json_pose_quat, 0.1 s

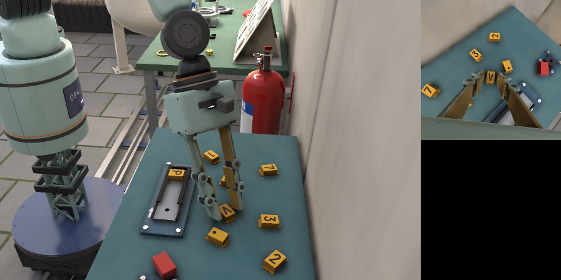R 718 -564 33, 27 -33 -91, -76 -65 1, 42. Base. Camera 756 -1130 562, -10 83 -55, 99 12 0
{"arm": {"position": [0.718, -0.564, 0.033], "rotation": [0.094, 0.886, -0.410, 0.196], "gripper": 0.042}, "base": [0.000, 0.000, 0.000]}

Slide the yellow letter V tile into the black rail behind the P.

{"arm": {"position": [0.718, -0.565, 0.035], "rotation": [0.095, 0.885, -0.410, 0.198]}}
